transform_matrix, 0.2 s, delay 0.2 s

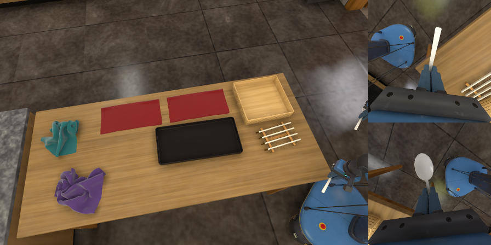R 423 -258 111, 0 0 -100, -100 0 0, 7. L 423 146 111, 0 0 -100, 100 -1 0, 7. Base. Camera 813 736 1121, 29 -33 -90, -77 -63 -2
right matrix: 0.003 -1.000 0.003 0.423 -1.000 -0.003 0.001 -0.258 -0.001 -0.003 -1.000 0.111; gripper: 0.007
left matrix: 0.008 1.000 -0.001 0.423 1.000 -0.008 -0.002 0.146 -0.002 -0.001 -1.000 0.111; gripper: 0.007
base: 0.000 0.000 0.000

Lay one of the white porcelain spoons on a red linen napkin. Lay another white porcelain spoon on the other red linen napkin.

right matrix: 0.003 -1.000 0.001 0.424 -1.000 -0.003 0.001 -0.258 -0.001 -0.001 -1.000 0.111; gripper: 0.004
left matrix: 0.008 1.000 -0.003 0.424 1.000 -0.008 -0.002 0.147 -0.002 -0.003 -1.000 0.110; gripper: 0.004
base: 0.008 -0.107 0.144
